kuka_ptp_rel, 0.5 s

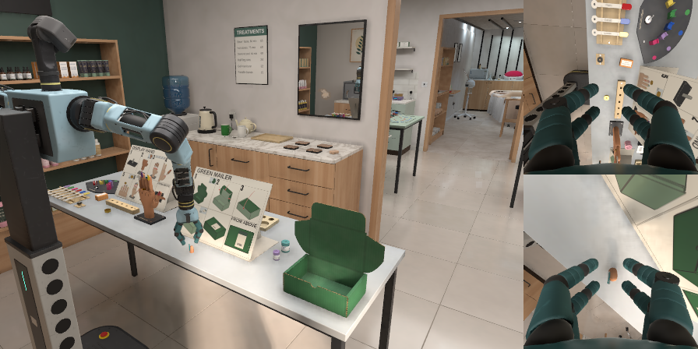R joints 69 77 -124 109 -121 42 -94, 296 -373 850, 1 0 -100, 78 -62 1, 32, tips 19 -24 131, 19 24 131, -19 24 131, -19 -24 131. L joints 65 103 -68 123 -87 85 23, 335 428 1131, 0 0 -100, 100 4 0, 32, tips 19 24 131, 19 -24 131, -19 -24 131, -19 24 131. Torso joints 863. Base. Camera -560 -1363 1515, 77 57 -30, 59 -81 -1

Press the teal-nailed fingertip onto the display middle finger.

R: PTP_REL {A1 -2.21, A2 -3.78, A3 0.05, A4 -4.25, A5 0.91, A6 -2.10, A7 1.92}
R: GRIP(31.9)
L: GRIP(32.2)
